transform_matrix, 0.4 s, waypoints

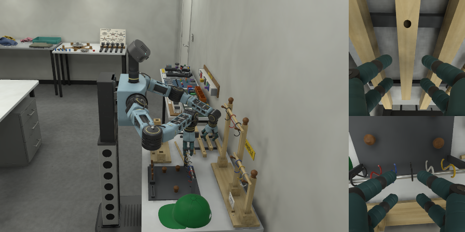R 354 -279 194, 0 0 -100, 10 100 0, 26, tips 19 -21 131, 19 21 131, -19 21 131, -19 -21 131. L 573 124 58, 0 35 -94, -100 0 0, 38, tips 19 27 131, 19 -27 131, -19 -28 131, -19 27 131. Base. Camera 95 -1685 1060, 11 90 -42, 99 -10 5
right matrix: -0.995 0.099 0.003 0.354 0.099 0.995 0.000 -0.279 -0.003 0.000 -1.000 0.194; gripper: 0.026; thumb: 0.019 -0.021 0.131; index: 0.019 0.021 0.131; middle: -0.019 0.021 0.131; ring: -0.019 -0.021 0.131
left matrix: -0.003 -1.000 -0.001 0.573 -0.938 0.002 0.347 0.124 -0.347 0.002 -0.938 0.058; gripper: 0.038; thumb: 0.019 0.027 0.131; index: 0.019 -0.027 0.131; middle: -0.019 -0.028 0.131; ring: -0.019 0.027 0.131
base: 0.000 0.000 0.000

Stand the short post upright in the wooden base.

right matrix: -0.995 0.099 0.002 0.354 0.099 0.995 -0.001 -0.280 -0.003 -0.001 -1.000 0.195; thumb: 0.019 -0.021 0.130; index: 0.019 0.021 0.132; middle: -0.019 0.021 0.132; ring: -0.019 -0.021 0.132
left matrix: -0.008 -1.000 0.007 0.575 -0.939 0.010 0.344 0.123 -0.344 -0.004 -0.939 0.025; gripper: 0.040; thumb: 0.019 0.028 0.131; index: 0.019 -0.028 0.131; ring: -0.019 0.028 0.131
